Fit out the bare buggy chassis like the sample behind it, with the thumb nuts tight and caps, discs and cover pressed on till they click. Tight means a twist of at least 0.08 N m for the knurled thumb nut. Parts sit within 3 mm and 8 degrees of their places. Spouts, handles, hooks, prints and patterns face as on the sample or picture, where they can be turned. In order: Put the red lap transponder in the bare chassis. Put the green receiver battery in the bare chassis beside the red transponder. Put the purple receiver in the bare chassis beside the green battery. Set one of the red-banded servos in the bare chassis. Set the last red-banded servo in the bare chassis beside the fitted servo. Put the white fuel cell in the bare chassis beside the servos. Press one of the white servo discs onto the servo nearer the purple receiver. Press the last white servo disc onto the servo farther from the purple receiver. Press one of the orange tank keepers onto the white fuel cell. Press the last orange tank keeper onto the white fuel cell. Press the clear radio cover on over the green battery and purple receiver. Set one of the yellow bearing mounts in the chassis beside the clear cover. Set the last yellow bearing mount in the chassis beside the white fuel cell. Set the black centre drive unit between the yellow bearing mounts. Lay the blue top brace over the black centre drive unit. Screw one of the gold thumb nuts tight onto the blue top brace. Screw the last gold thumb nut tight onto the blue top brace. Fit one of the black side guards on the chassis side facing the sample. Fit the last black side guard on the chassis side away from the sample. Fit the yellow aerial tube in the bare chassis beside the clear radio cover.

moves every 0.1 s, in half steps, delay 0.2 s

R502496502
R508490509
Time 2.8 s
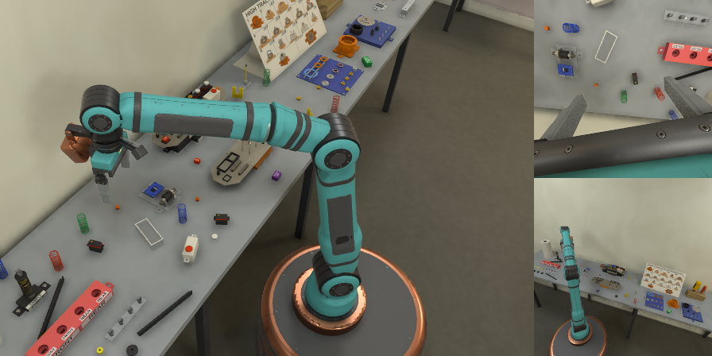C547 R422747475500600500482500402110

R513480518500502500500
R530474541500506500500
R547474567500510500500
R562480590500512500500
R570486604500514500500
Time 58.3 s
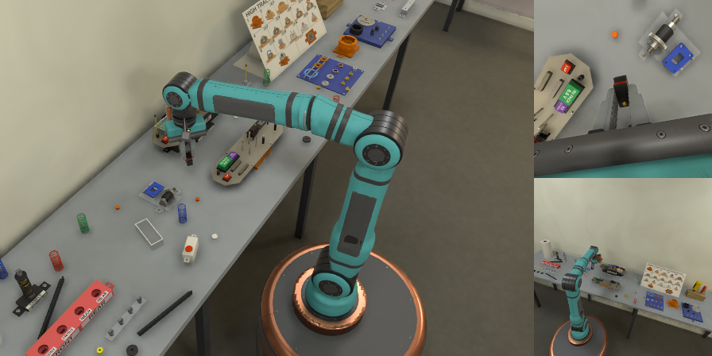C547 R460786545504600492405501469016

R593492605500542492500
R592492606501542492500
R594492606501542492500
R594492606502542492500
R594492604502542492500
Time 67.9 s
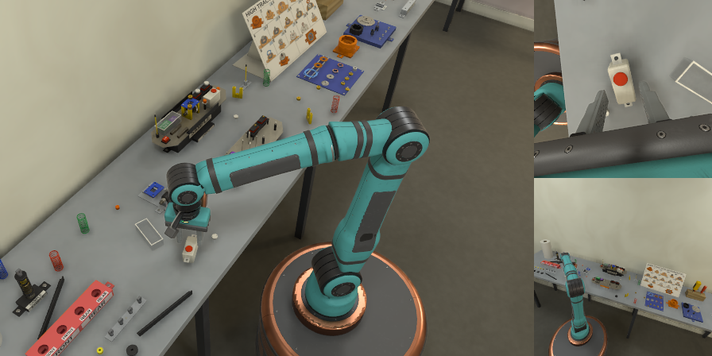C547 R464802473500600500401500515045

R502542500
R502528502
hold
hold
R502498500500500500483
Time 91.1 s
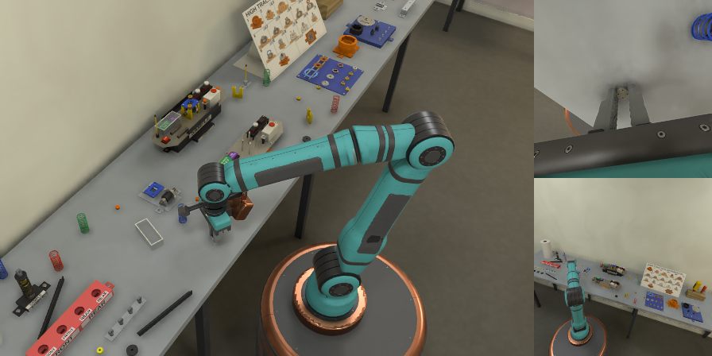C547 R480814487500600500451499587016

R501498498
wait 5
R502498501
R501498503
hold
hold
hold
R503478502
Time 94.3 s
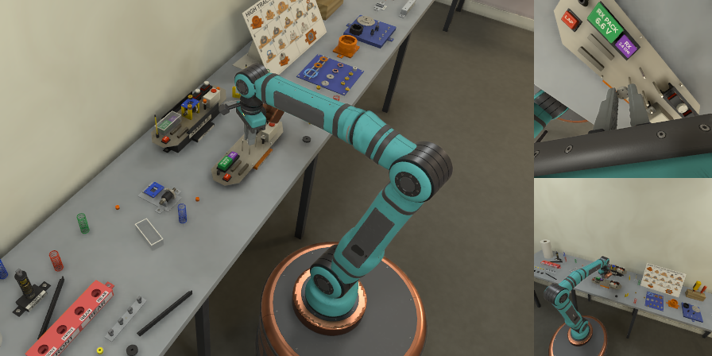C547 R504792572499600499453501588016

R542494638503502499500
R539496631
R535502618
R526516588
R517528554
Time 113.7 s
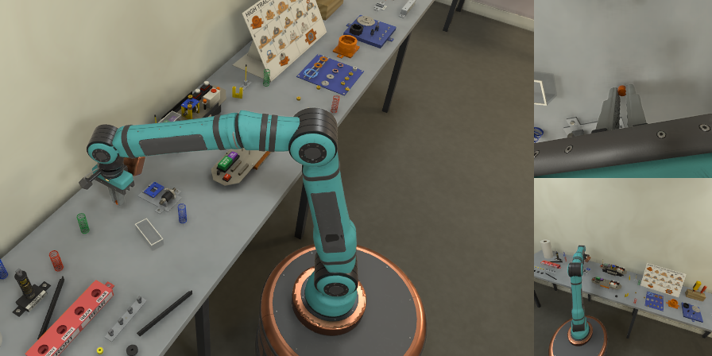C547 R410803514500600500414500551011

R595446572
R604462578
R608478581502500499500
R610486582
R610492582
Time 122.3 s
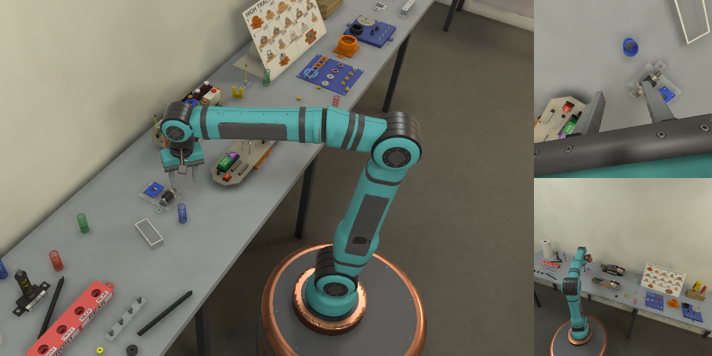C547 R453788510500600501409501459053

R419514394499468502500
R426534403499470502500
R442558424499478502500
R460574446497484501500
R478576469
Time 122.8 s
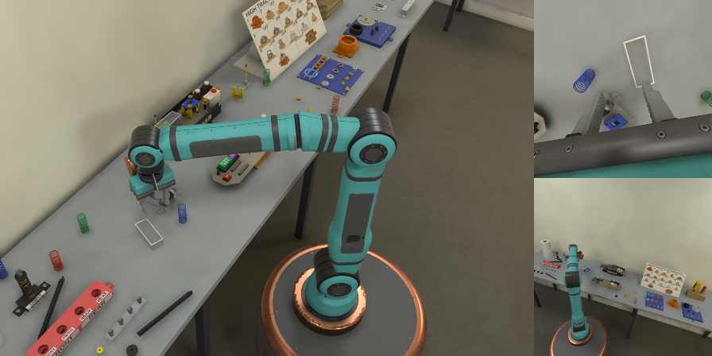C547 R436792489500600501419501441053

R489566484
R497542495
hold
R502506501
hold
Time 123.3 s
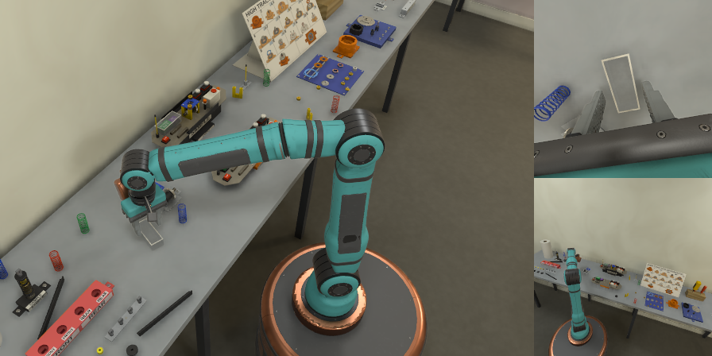C547 R433804485500600500422500438053

hold
hold
R502512501
R502526501
R502536501
R503534500
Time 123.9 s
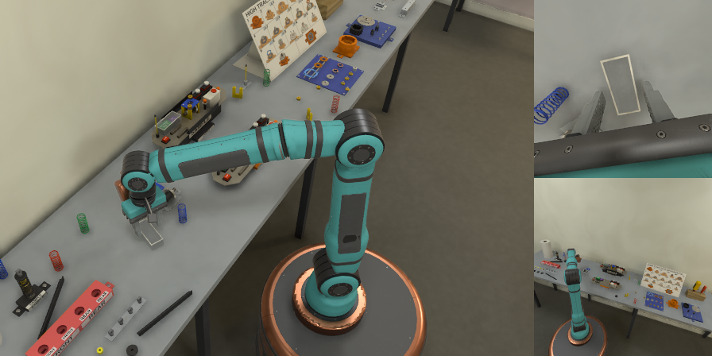C547 R433806485500600500422500438053

R504522501
R503510500502500501500
hold
R502498501500500500484
R502496501500500500500
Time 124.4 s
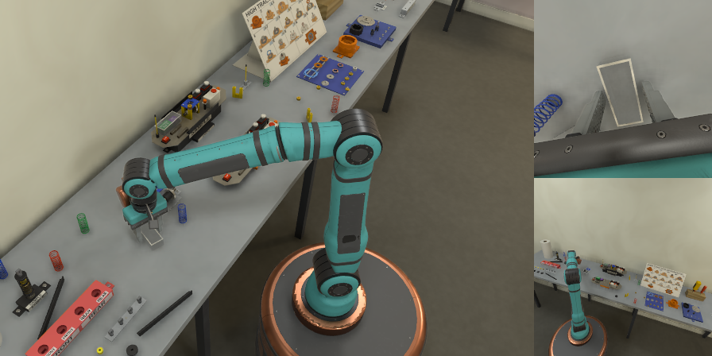C547 R433811485500600500422500438053

hold
hold
R503498500
hold
hold
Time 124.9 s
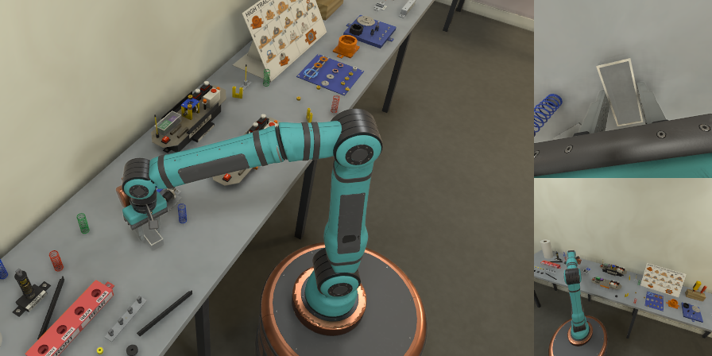C547 R433811485500600500422500438038

hold
R502480501500500500497
R503458502
R508426512500504500500
R518402522500510500500
R532394543500520500500
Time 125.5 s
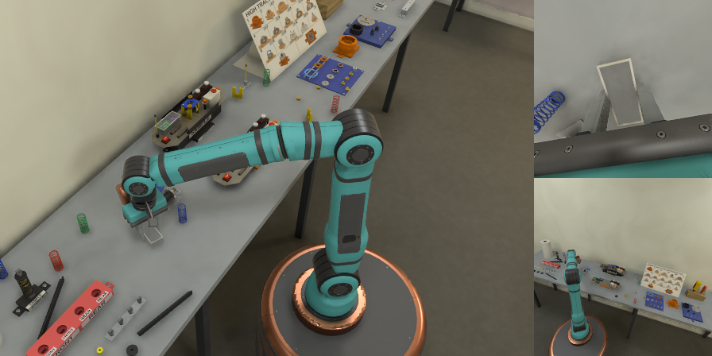C547 R434806486500600500421500438037

R545398562500528500500
R561420580500538500500
R570444594500544500500
R577468602500548500500
R579486608500550500500
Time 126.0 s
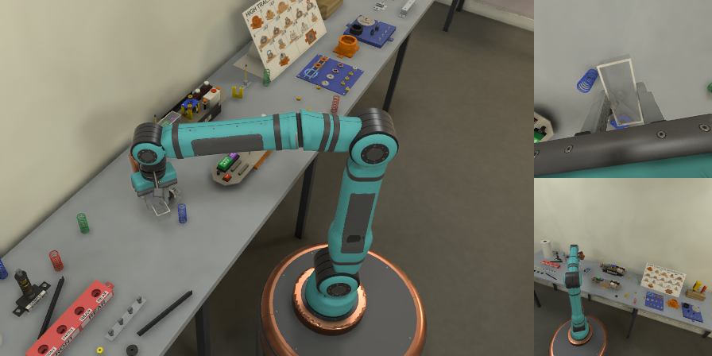C547 R443787498500600500410500456037

R579500608500552500500
R581512608503552499500
R581518608502552499500
R580524608502550498500
R579526609502550500500
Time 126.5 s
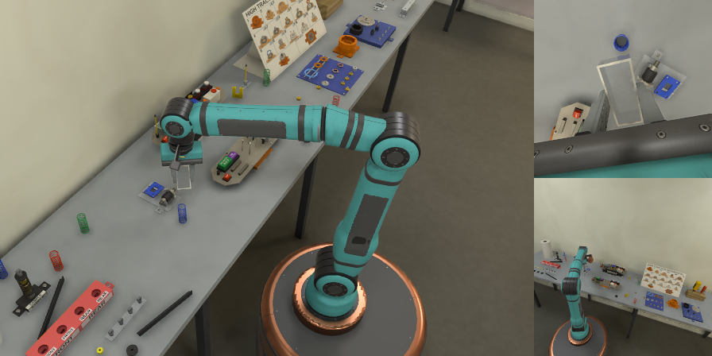C547 R459787521500600500400500492037

R579528609502550500500
R580528607502550500500
R581526606502550500500
R577526605502550500500
R571524596502546499500
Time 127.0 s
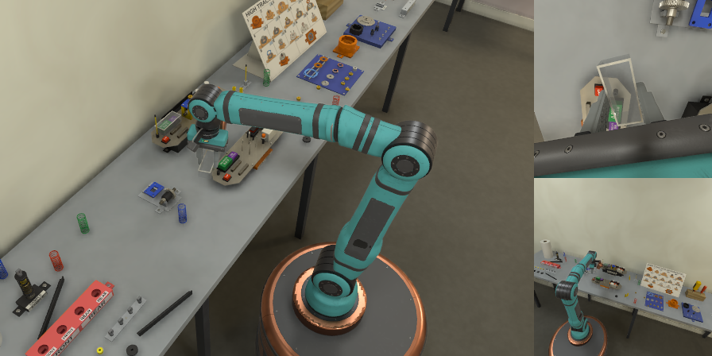C547 R475793543499600500404500527037

R555524576502536499500
R538522551502524499500
R523518527
R511510512
hold
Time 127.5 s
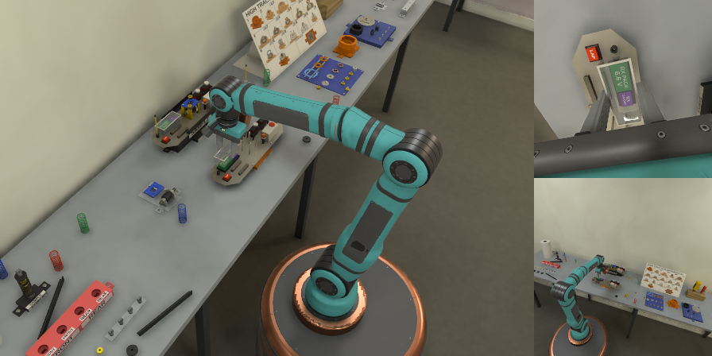C547 R486798558499600500413500550037

hold
hold
R502504499
R502510499
R500514500500502500500
R500516500
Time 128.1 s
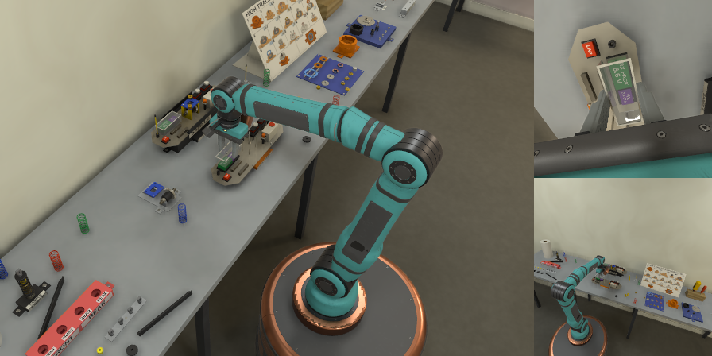C547 R486799558500600500413500550037

R502518499
R503518498
R503516498
R502514499
R500514500
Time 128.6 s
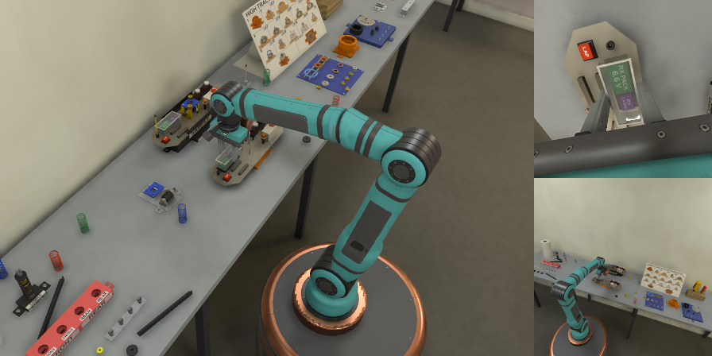C547 R486803558500600500414500551037

R500514500
hold
R502504499
hold
hold
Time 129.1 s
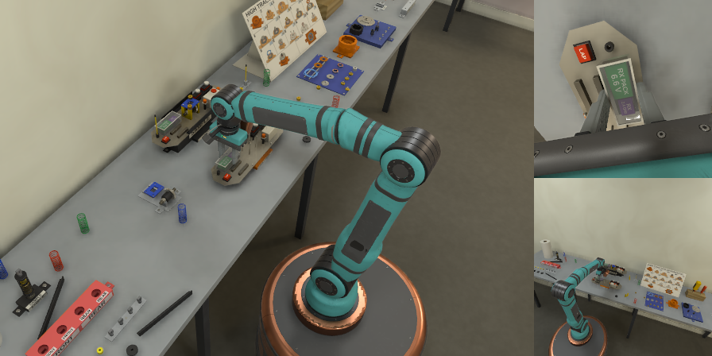C547 R486806558500600500414500551037

R502510499
R502516499
hold
hold
R502504499
R502496499
R502494499
R502492499
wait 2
R502492499500500500505
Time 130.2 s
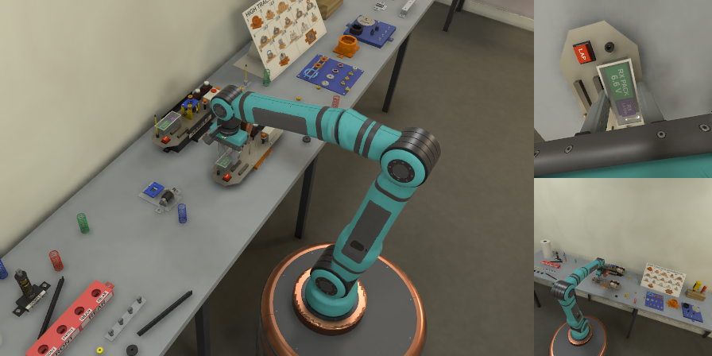C547 R486806558500600500414500551037

hold
hold
hold
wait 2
R502482499
R504460502
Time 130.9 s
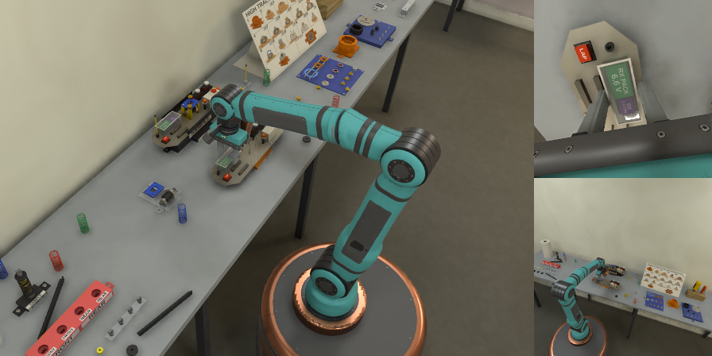C547 R486805558500600500414500551042

R513432511500504500500
R529418525500508500500
R554426547500516500500
R576446566500522500509
R591474579500526500500
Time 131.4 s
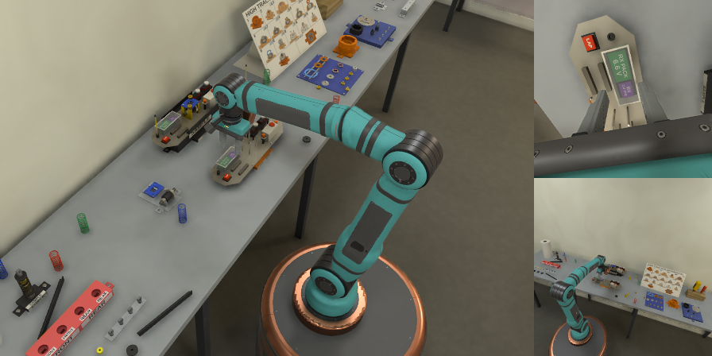C547 R490793562500600500416500554042

R598492585500528500500
R602506589500528500500
R602510590502528499500
R601512589501528499500
R602512591501530499500
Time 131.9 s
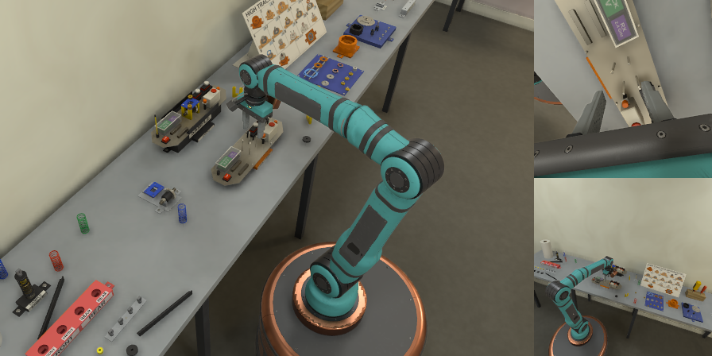C547 R509791580499600499428500569051

R601512591501530499500
R602514590501530498500
R602514590501530498500
R603514590501530498500
R603512591501528498500
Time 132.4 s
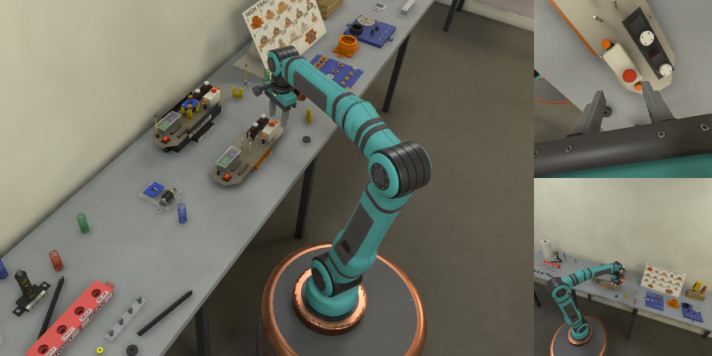C547 R532794600499600500446500584051

R600514589501528498500
R597514585501528498500
R588514578501526498500
R568520557501520498500
R544526535
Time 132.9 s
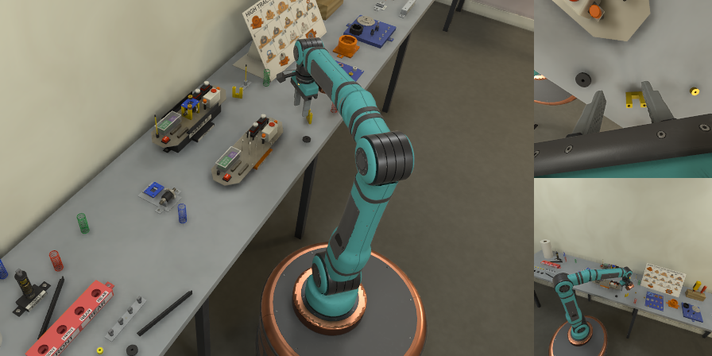C547 R549797617499600500462500593051

R522522517
hold
hold
hold
R503498499
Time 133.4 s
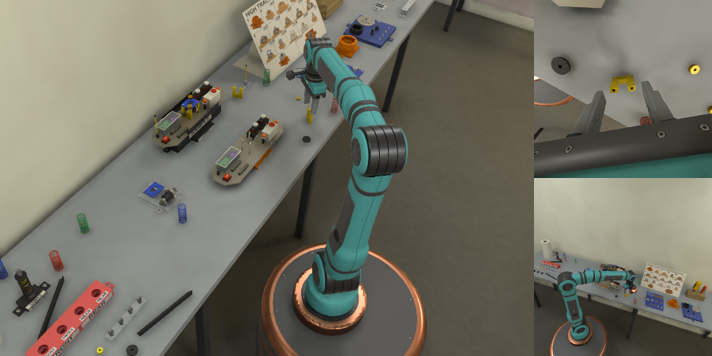C547 R555800621500600500467500594051

hold
R503502499500506500500
R503506497500514500500
R505518498500518500500
R505530497500516500500
R504538499
R502536499
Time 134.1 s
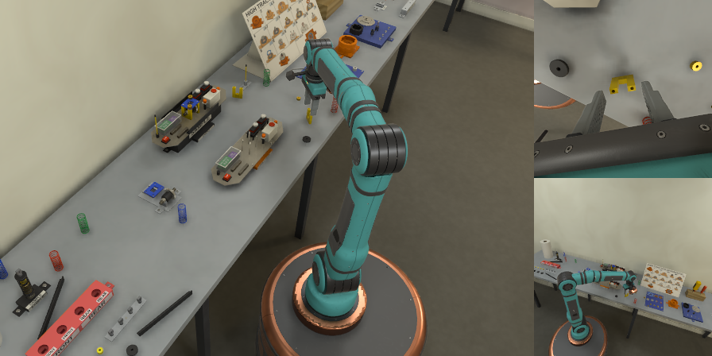C547 R555802621500600500474500597051

R500528498502502500500
hold
hold
R502498499500500500500
R502498499500500500482
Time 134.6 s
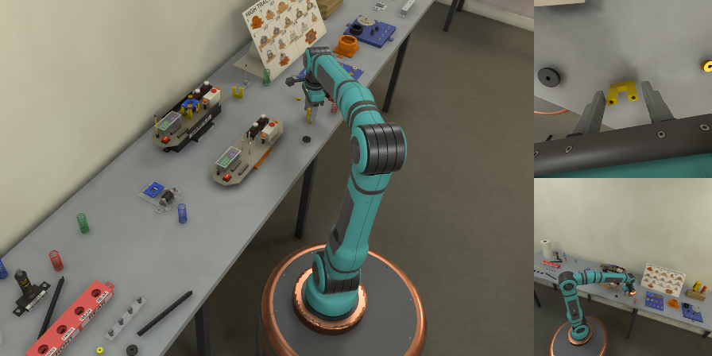C547 R555809622500600500477500597051

hold
hold
hold
hold
R500498498500500500494
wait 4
R501498496
hold
hold
R501478496
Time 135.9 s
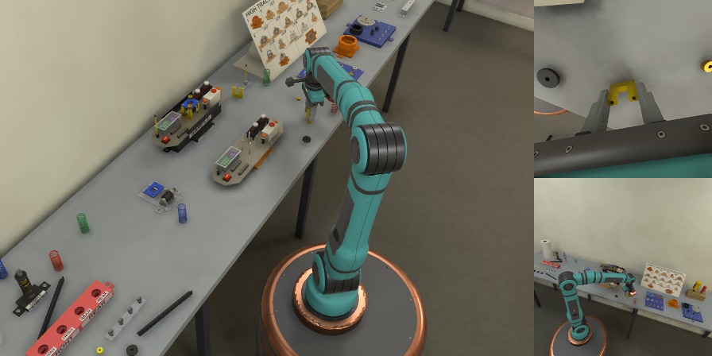C547 R555809622500600500477500597037

R496456491500498500500
R479428476500490500500
R458414459500482500500
R436418436500472500500
R418432423500464500500
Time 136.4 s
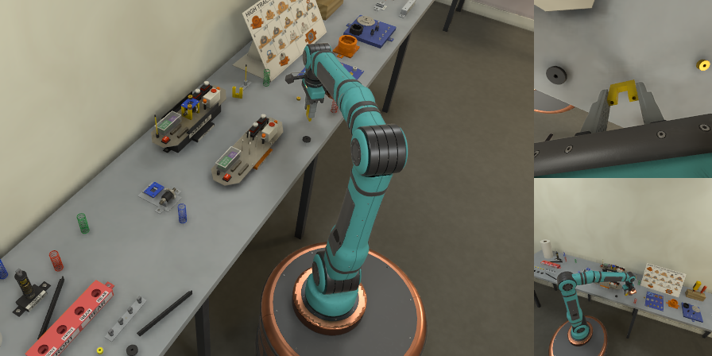C547 R553802620500600500474500597037

R405450412499460502500
R401462408499458502500
R399468405499456502500
R398472402499456502500
R398472403499456502500
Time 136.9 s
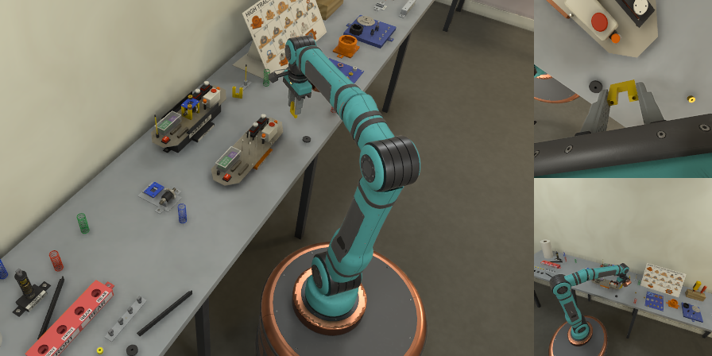C547 R535789603501600501450500587037

R398474402499456502500
R398474404499456502500
R400476405499458501500
R407486411499460501500
R420500424498466501500
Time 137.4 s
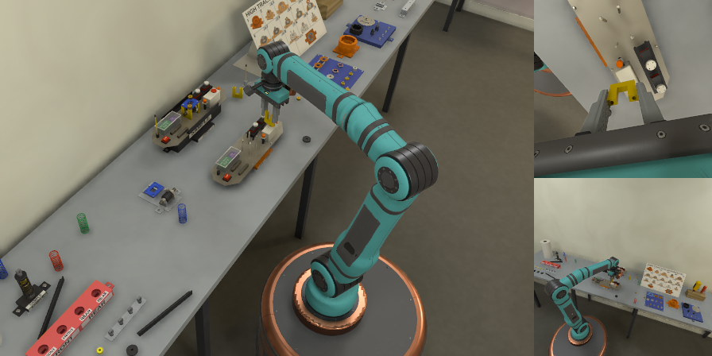C547 R514784584501600501426500567037

R443522448498476501500
R467536469498486501500
R484534486
hold
hold
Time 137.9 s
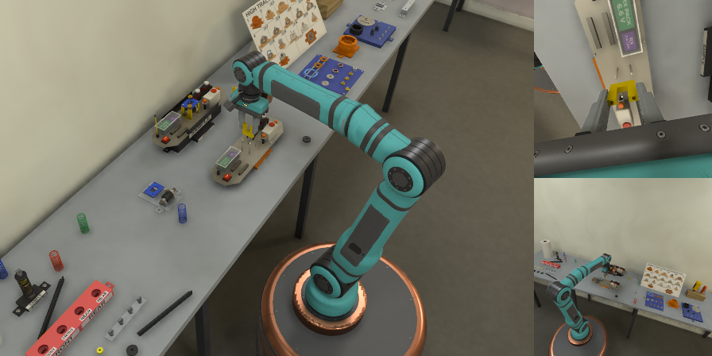C547 R500787571501600500414500551037

hold
hold
R502500499
R503502501499500503500
R503508501
R503510501
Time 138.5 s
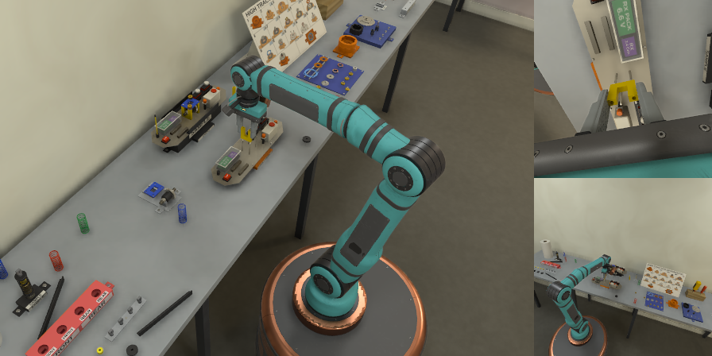C547 R500789571500600500414500551037

R502514499
R502514499
R502510499
hold
hold
